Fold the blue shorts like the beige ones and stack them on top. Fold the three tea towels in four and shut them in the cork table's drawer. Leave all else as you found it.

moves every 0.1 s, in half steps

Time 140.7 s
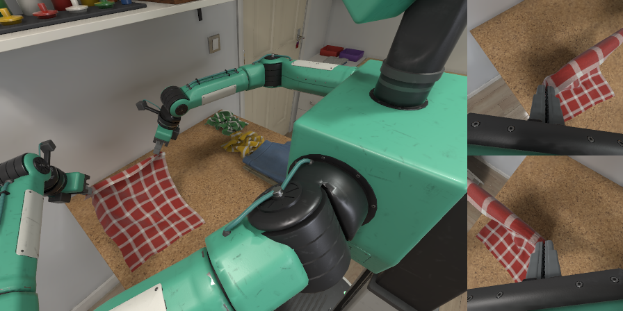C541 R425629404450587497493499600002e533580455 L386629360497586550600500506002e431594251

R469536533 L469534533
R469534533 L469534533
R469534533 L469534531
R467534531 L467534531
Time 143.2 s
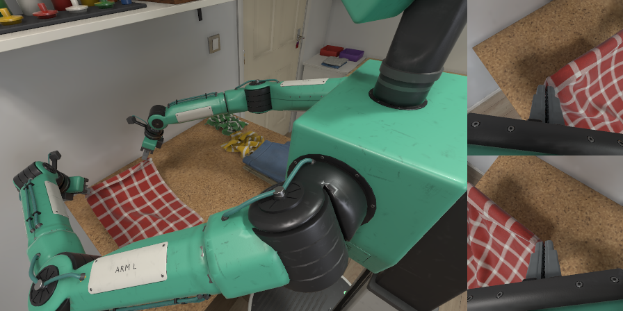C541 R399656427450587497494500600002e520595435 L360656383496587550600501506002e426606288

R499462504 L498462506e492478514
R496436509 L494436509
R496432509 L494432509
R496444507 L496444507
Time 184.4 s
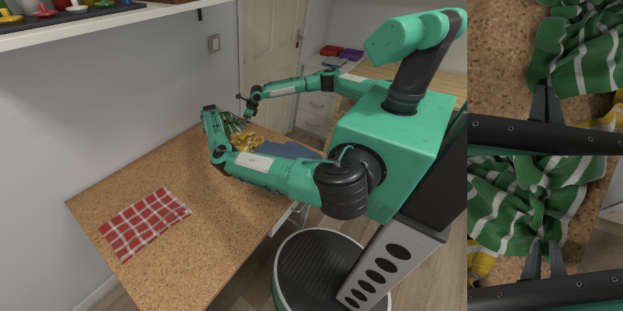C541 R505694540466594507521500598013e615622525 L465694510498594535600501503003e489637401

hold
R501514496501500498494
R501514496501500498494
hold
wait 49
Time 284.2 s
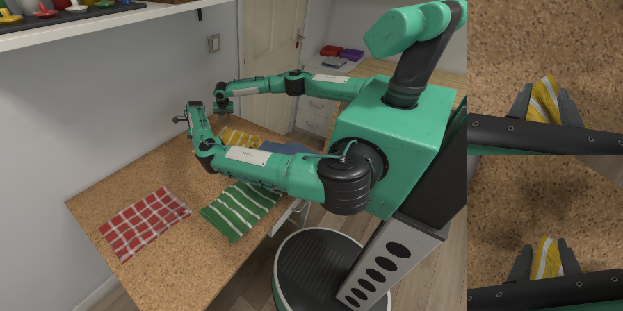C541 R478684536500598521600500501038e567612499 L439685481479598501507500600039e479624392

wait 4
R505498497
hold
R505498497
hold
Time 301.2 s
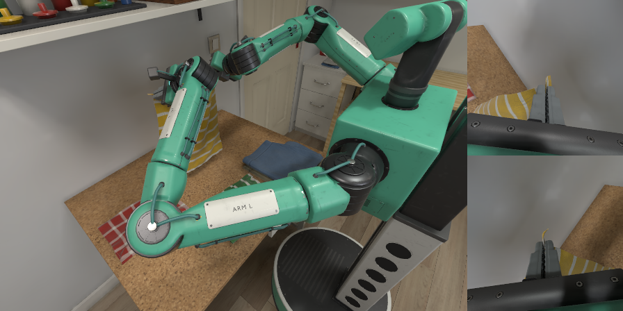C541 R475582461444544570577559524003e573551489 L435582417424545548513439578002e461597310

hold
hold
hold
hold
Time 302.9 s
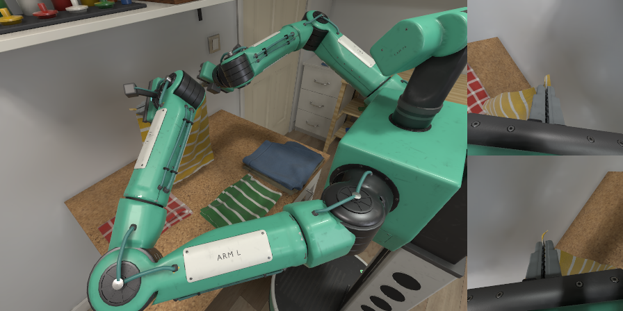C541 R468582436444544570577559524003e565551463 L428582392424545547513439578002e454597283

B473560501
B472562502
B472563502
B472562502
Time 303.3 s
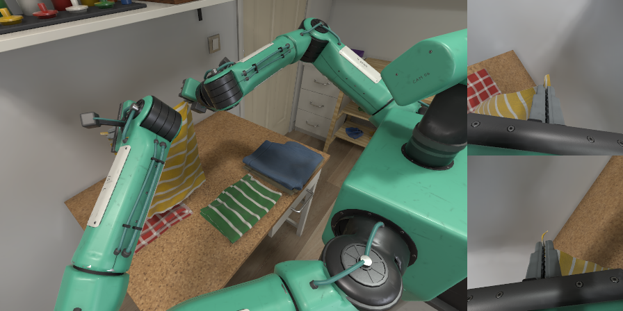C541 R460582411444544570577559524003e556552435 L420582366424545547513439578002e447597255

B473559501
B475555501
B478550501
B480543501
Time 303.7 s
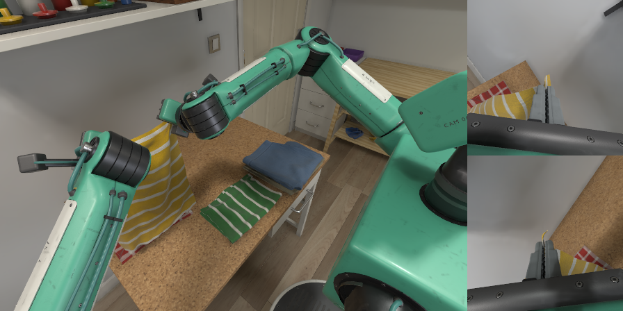C541 R452582381444544570577559525003e549552410 L412582336424545547513439578002e440597229

B484535501
B488527501
B492519501
B496509500
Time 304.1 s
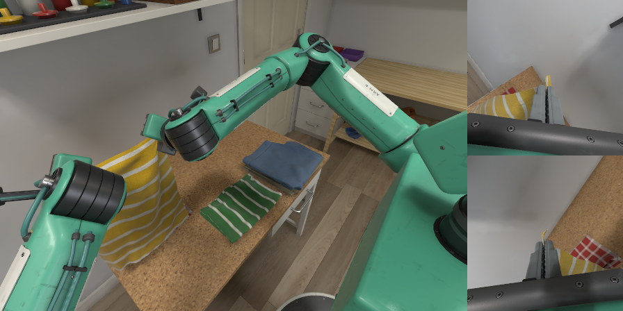C541 R448582367443544570577559525003e545552397 L408582323424545547512439578002e436597216

hold
hold
R504498501
hold
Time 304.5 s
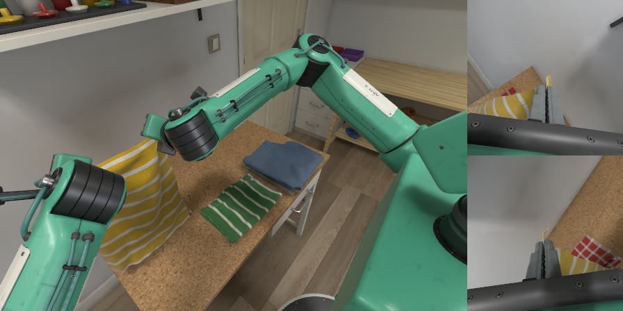C541 R448583368443544569577559525003e545552396 L409582324424545547512439579002e436597216

hold
hold
hold
hold
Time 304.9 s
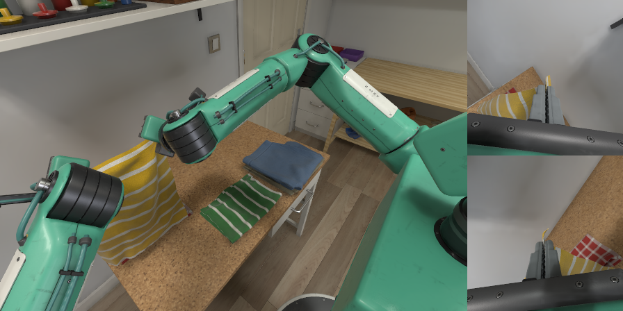C541 R448582367444544570577559525003e545552396 L408582322424545547512439578002e436597215

hold
hold
hold
hold
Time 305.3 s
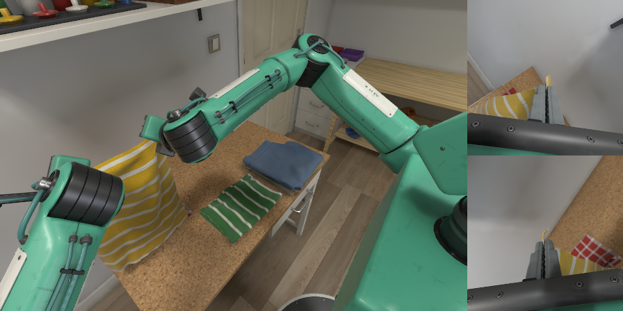C541 R448582367444544570577559525003e545552396 L408582323424545547512439578002e436597215

hold
hold
hold
hold
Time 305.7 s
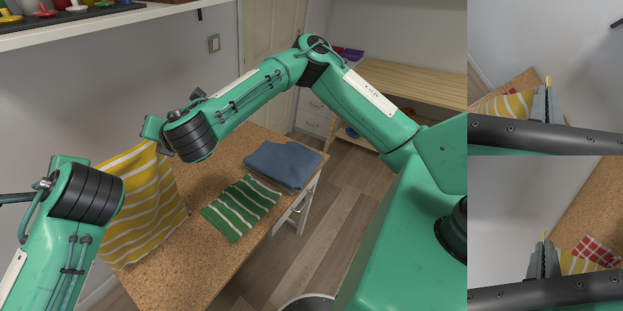C541 R448582367443544570577559525003e545552396 L408582323424545547512439578002e436597215

hold
hold
hold
hold
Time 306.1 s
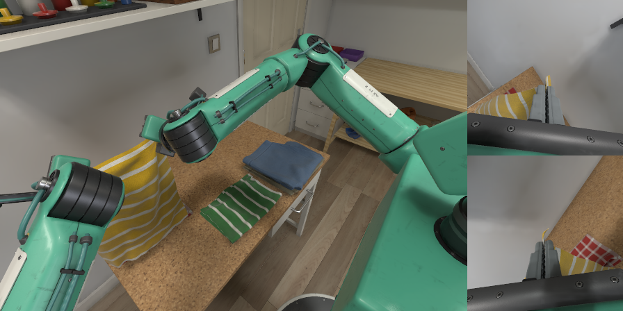C541 R448582367444544570577559525003e545552396 L408582323424545547512439578002e436597215

hold
hold
hold
hold
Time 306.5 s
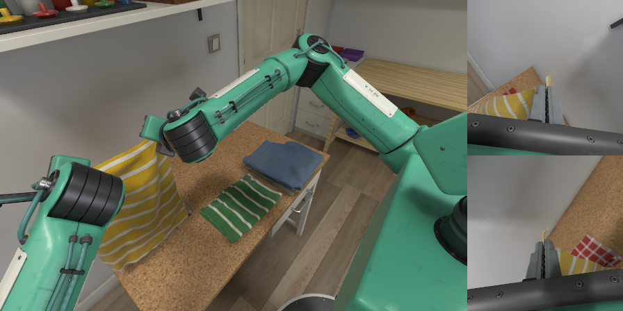C541 R448582367444544570577559525003e545552396 L408582323424545547512439578002e436597215

hold
hold
hold
hold
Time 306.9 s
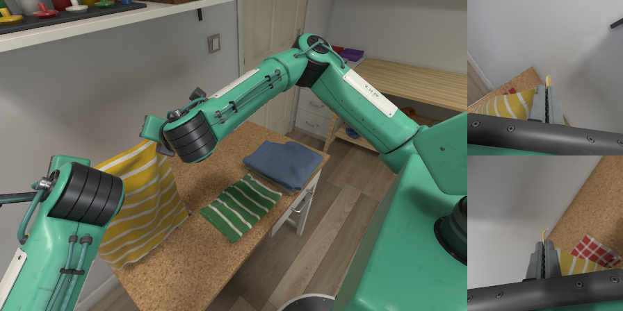C541 R448582367444544570577559525003e545552396 L408582323424545547512439578002e436597215

hold
hold
hold
R500506525498500499500 L494506521498500499500
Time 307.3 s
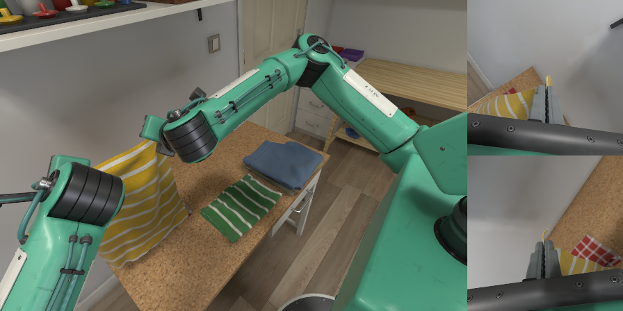C541 R448582367443544570577559525003e545552396 L408582323424545547512439578002e436597215

R494516546497502497500 L487516542497502497500
R492522554497502497500 L485522548497502497500
R497524545497502497500 L488524536497500497500
R503526528497502497500 L497526520497500497500
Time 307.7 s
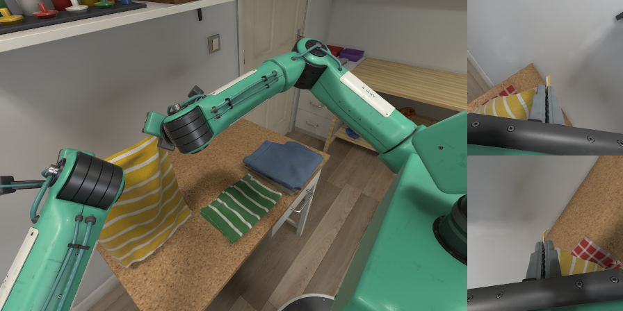C541 R446587376445547569578558523003e546556401 L405587332426548547512441580002e434598223

R508526517497504497500e501512511 L502528509497500497500
R515532506495504495500e500512508 L509532498495500497500
R521538497492502490500e498516508 L515536490491500494500
R528540489490500489500 L522538481490500491500
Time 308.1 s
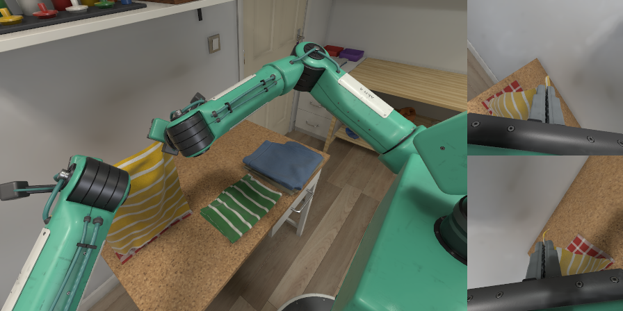C541 R447593377447551568580556520003e546558402 L406593332427551546511443581002e434601223

R532538481490502489500 L527538474489498489500
R537532477491502487500 L533532469489498489500
R541528471489502487500 L536526466487498488500e502496484
R546522469487502486500e501506504 L539522463485498486500e504492485
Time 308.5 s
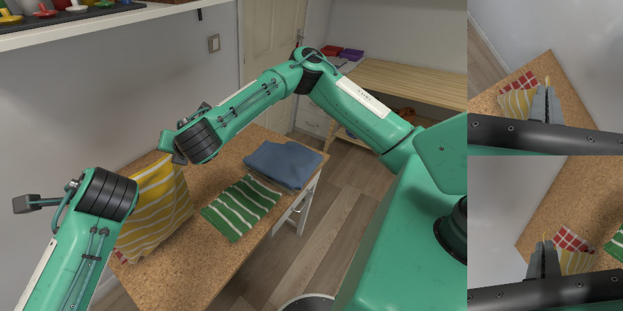C541 R454601372453562563585550515003e546561404 L413601327433562541506449586002e435601220

R548520465488502484500e498504501 L542518459485498486500e504494485
R548520465488502484500e496506501 L544520458487500486500e505496483
R549526463488500484500e495514503 L545524456485500486500
R547526465488500484500e495514503 L542526457485498486500
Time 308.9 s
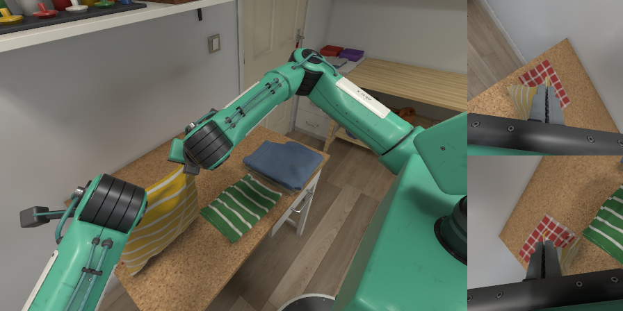C541 R463606364459572556590542511003e546562404 L422606319440572535501457590002e436600216

R546530467488502484500e493516502 L542528459485498488500
R546534467488502484500e492516500 L541534461485498488500
R547538465488502484500e495504497 L542536459485498486500
R546540467488502484500e500490494 L542538459485500486500
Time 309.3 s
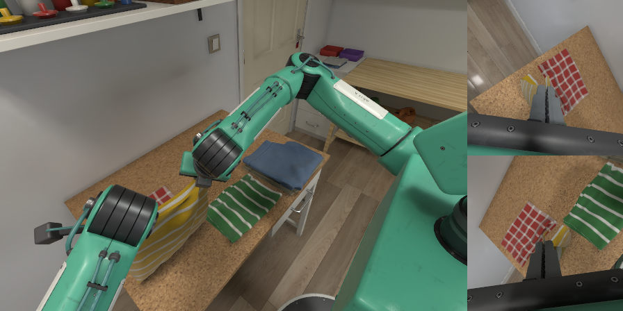C541 R472613356467581549594533507003e545564404 L431613311448581527496466594002e437601213

R546540467488500484500e497500497 L539538461485500486500
R544538468488500484500 L539538463485498486500
R543540470488502484500 L536540464487498488500
R541540471490502485500 L536540466486500490500
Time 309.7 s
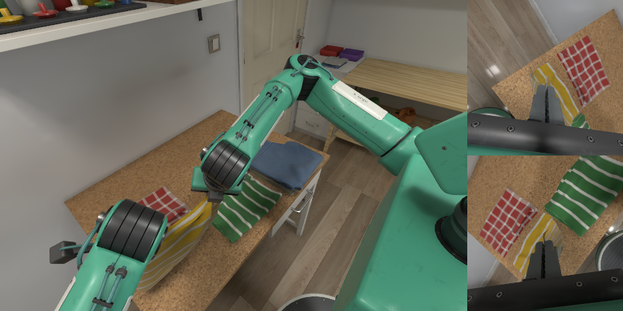C541 R480622349476588541597524505003e544566404 L439622304457588520493475597002e438602209

R539538471491500487500 L534536466488500491500
R539536471492500490500 L534536466488500491500
R538536473492500490500 L531536467490498491500
R538538475493500488500 L531536467490498491500
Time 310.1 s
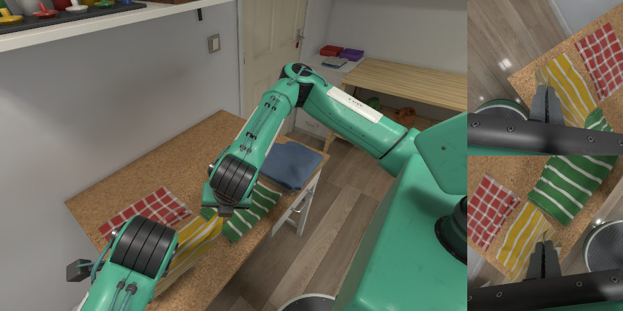C541 R487630342482592535598517504003e542572405 L446630297463592514492482598002e439604206

R535538476491502487500 L531536469488500491500
R535536476490500489500 L530536471488500491500
R535536476492500490500e492526500 L529536470488500491500
R533538478493500488500e492520498 L528536472490500491500
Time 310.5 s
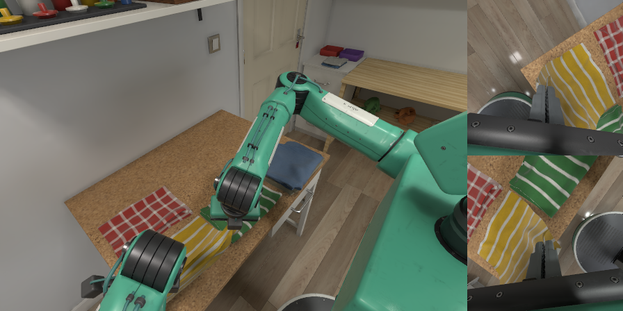C541 R493638337489595529599510503003e540578405 L452638292471595507491490599002e441606202

R530536479493500488500e492524498 L526534474489498493500
R521522489 L515522481493498496500
L506506491496500499500
R508500502
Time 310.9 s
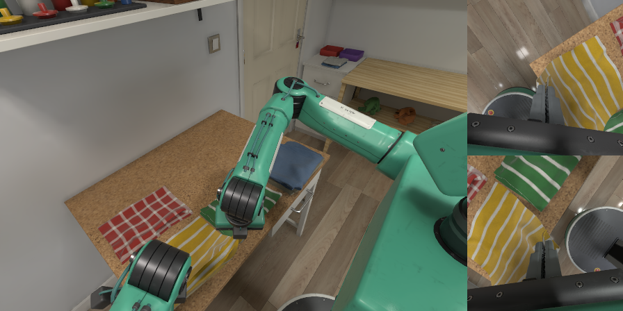C541 R496643334494597525600506502003e539581404 L456643289475597504490494599002e442608201

R506500502501500498500
hold
hold
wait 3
R506526508499502496500 L499528502494500498500
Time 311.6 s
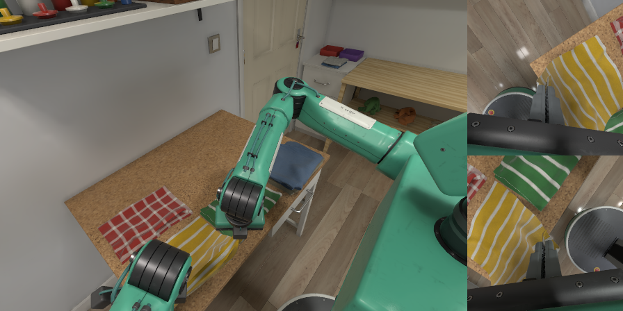C541 R496643333494597525600506503003e539581404 L456643288475597504490494599002e442608201

R505554512496502493500 L498554506493500496500e498518508
R502562515494502492500 L495560511491502494500e496516514
R500552516496500493500 L491550512493502496500e496520514
R495540519497500495500 L488540515494500498500e493518517
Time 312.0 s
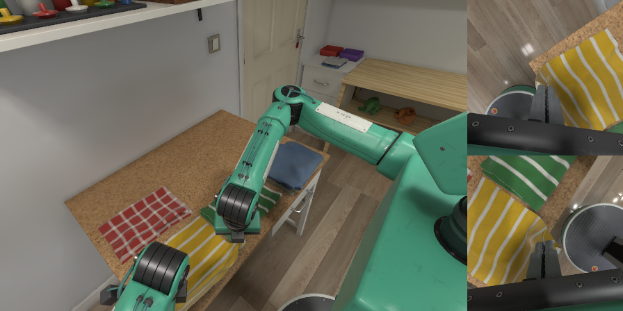C541 R496654336498598521600501501003e539589407 L454654291479598499491499600002e441612203

R488532524 L483530518e493516517
R482526530 L477524523e493514519
R479522534 L474522526
R476520535 L470520529
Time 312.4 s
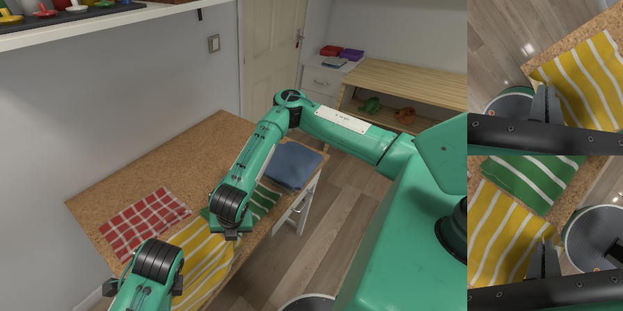C541 R491660341499598520600501501003e541592409 L450660296480598499491500600002e440615208

R474520535 L470518529
R473520532 L470518527
R473520532 L469520525
R472520534 L468520527
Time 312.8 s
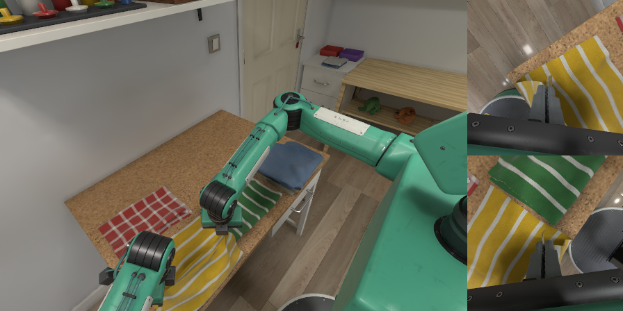C541 R484665347499598520600501501003e541595410 L443665303480598498491500600002e438617213

R472520534 L468518529
R474520537 L468518529
R472520536 L468518529
R470520536e497506497 L468518529500500500500
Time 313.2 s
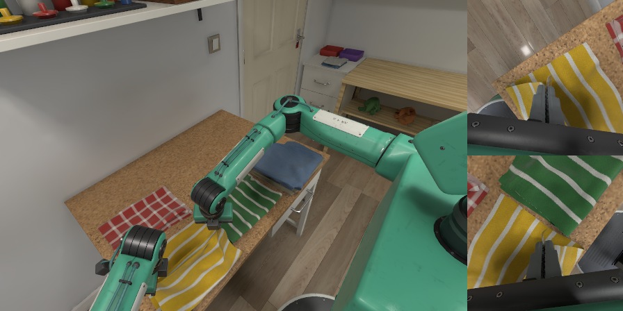C541 R477669354499598520600501501003e542598410 L436669310480598498491500600002e437620219

R470520534 L468518527
R472518534 L468520527
R475520533 L468520527e495504534
R475522533 L470522527
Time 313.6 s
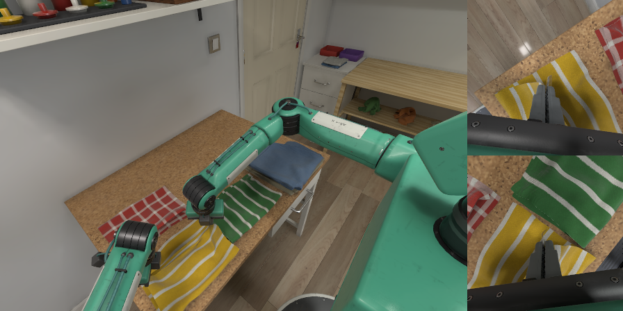C541 R470674361499598520600501501003e541600409 L429674316480598499491499600002e436622224

R475524533 L471522525
R473524530 L471524525
R473524530 L471524525
R475526531 L471524523
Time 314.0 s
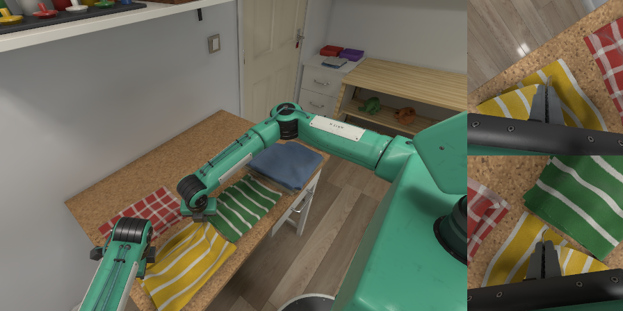C541 R464679367499598520600500501003e540604408 L423679322480598499491499600002e436624230

R475526531 L471524523
R476526529 L471526523
R478526527e486512484 L474524520
R489516518e490506489 L484514512
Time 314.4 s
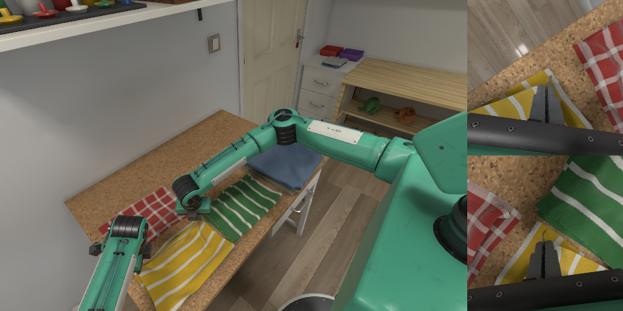C541 R458685372499598520600500501003e538607406 L417685328480598499491499600002e436626236

hold
R503498503
hold
hold
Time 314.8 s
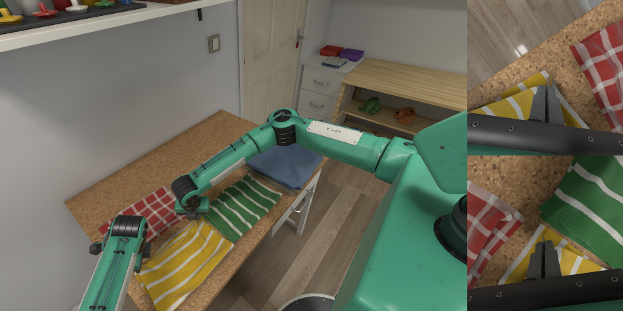C541 R457685373499598520600501501003e538607405 L416685328480598499491499600002e436626237

R502502507 L495502497
R499504510 L490504497
R499504512 L486504496
R501504513 L486502496
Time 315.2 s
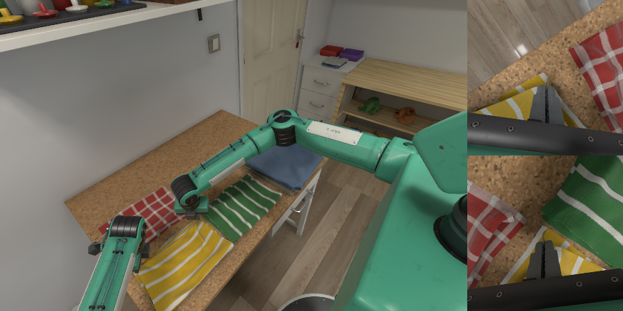C541 R456686374499598520600501501003e538608405 L415686329480598499491499600002e436627237

L491500496
hold
hold
hold
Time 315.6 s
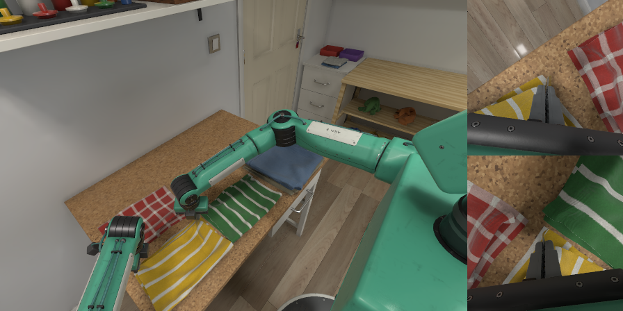C541 R456687374499598520600501501003e538608405 L414687329480598500491499600002e436627237

hold
R504508507 L495506495
R504516507 L497516495
R505520505 L497520495
R505520505 L497518495
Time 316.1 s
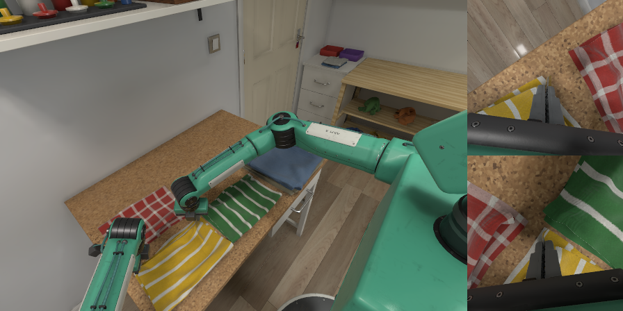C541 R456689374499598520600501501003e537610405 L414689329480598499491499600002e437628238

R505520505 L499518496
R505518505 L499516496
L497510495
hold
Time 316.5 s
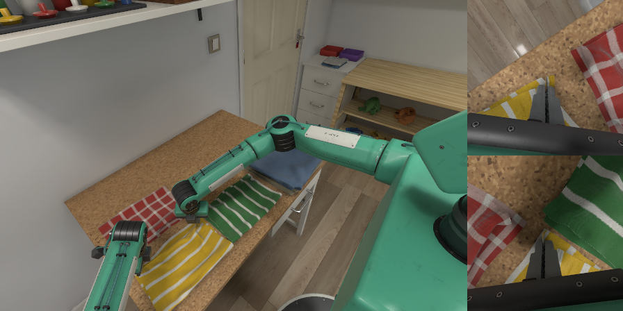C541 R456693374499598520600501501003e537612404 L414693329480598499491499600002e437630238

R507500504
hold
R507500506502500499510 L500498494498500501510
R507500506502500499507 L498498493498500501507
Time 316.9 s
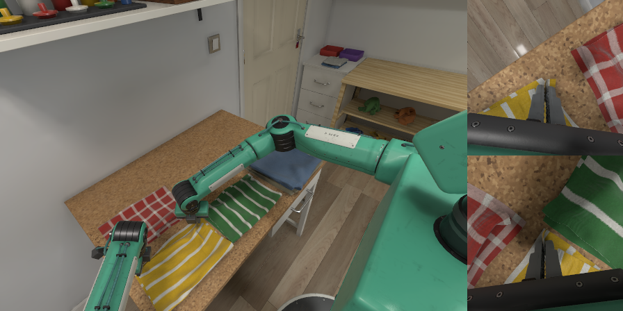C541 R456693375499598521600501501012e537612404 L414693329480598499491499600012e437630238

R505498503501500498506 L499498496498500501506
Le497492505
R504498501500500500511 L501498498500500500511
R506498502
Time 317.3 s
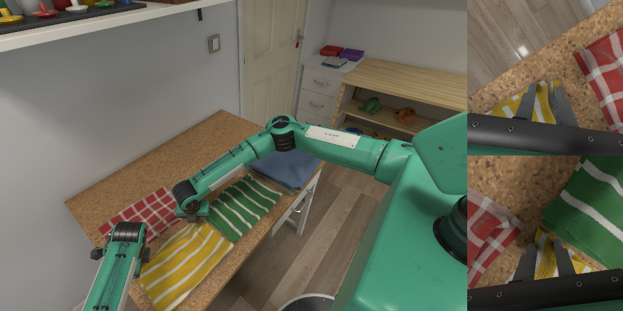C541 R456693375500598521600500501028e537612404 L413693328480598498491500600027e437628238

R505498503500500500509 L501496498500500500509
hold
R502498501
R502490499 L502488501
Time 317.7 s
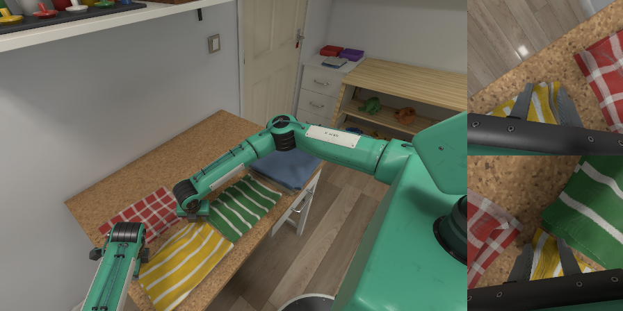C541 R457693376500598521600500501037e537612404 L413693328480598498491500600036e437628238

R502478499500500500503 L504478501500500500504
R504464501e498478501 L504464499
R504452501e501470504 L504452499
R502440501e501468504 L502438501
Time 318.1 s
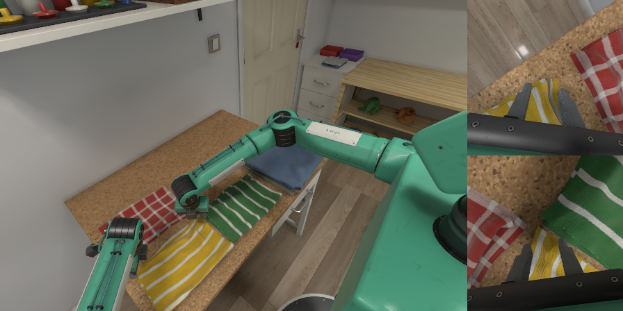C541 R457686376500598521600500501040e538608405 L413686328480598498491500600040e436626237

R502430501e501466504 L502428501
R502414501e503458505 L502414499e495484505
R502408501e503456505 L502408501e493470504
R502438499 L502440499
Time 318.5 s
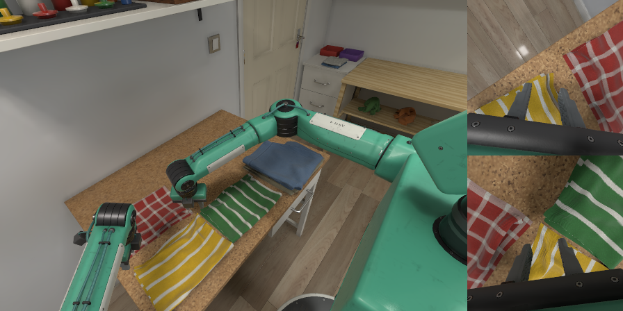C541 R457669376500598521600500501040e539598407 L413669328480598498491500600040e434620237

L502476501
R502500501
hold
hold
